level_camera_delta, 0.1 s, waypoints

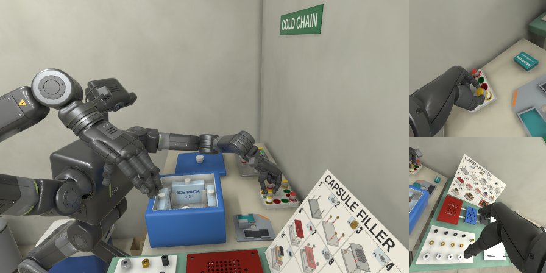R -169 269 447, 0 100 0, 96 0 -27, 96, tips 15 -12 123, 21 106 124, 4 106 125, -13 107 122, -28 104 102. L 216 554 815, -1 100 -1, -100 -1 -3, 7, tips 15 -31 124, 16 -61 126, 7 -45 63, -10 -43 56, -22 -42 51. Base. Camera 628, -2 36 93, 100 6 0

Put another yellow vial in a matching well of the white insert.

R500500500500500500500t500500500 L500499500500500500493t501489497i502511496m500500500r500500500l501500500
